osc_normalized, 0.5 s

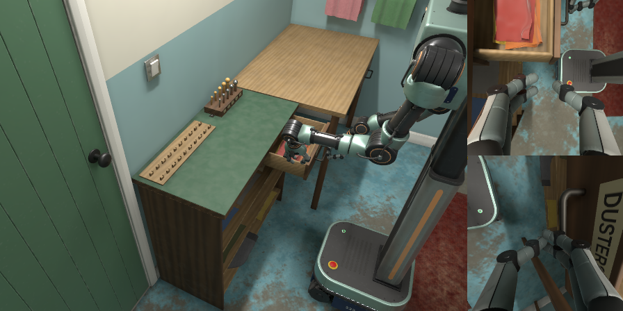R 317 -169 697, 43 6 -90, 90 -3 43, 0, tips 0 -5 144, 12 3 146, -12 2 146. L 421 89 832, -7 -41 -91, -100 3 6, 22, tips 0 20 146, 12 -19 147, -12 -19 147. Base. Camera 176 1213 1828, 33 -68 -66, -89 -45 1

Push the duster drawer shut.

[0.347, -0.001, -0.002, 0.000, 0.000, 0.000, 1.00, 0.000, 0.000, 0.000, 0.000, 0.000, 0.000, 0.000, 0.000, 0.000, 0.002, 0.000, -0.001, 0.000, 0.000, 0.000, 0.65, 0.000, 0.000, 0.000, 0.000, 0.000, 0.000, 0.000, 0.000, 0.000, 0.000, 0.000, 0.000]
